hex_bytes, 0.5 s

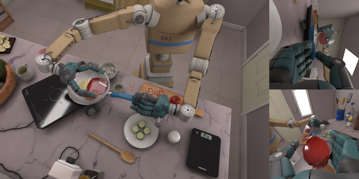R -175 678 402, 94 22 -27, -32 25 -91, 107, tips 0 -68 180, 43 65 184, 14 65 184, -14 65 184, -43 65 184. L 47 745 343, -93 13 34, -12 -99 5, 9, tips 0 17 177, 43 -18 183, 14 -18 183, -14 -18 183, -43 -18 183. Camera 879, 4 88 48, 100 -5 0

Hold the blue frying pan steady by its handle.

7F58057DE84D8DF83668F800800800800800800800800800800800800800800800800800800800800800FF1800800800800800800800800800800800800800800800
